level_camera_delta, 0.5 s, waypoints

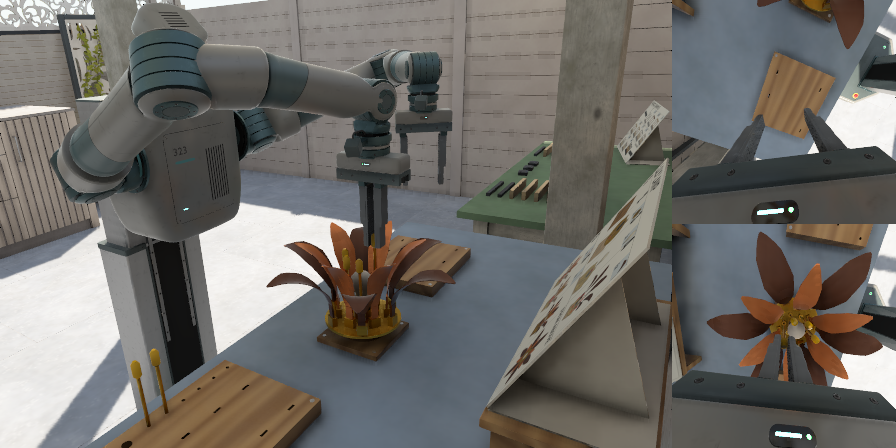R 53 361 886, 0 100 0, -83 -1 56, 12. L 193 332 1189, 0 100 0, -100 0 7, 73. Base. Camera 578, -2 34 94, 100 5 0

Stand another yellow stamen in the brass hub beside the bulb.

R498502499500500500488 L500500500500500500500 B500500500
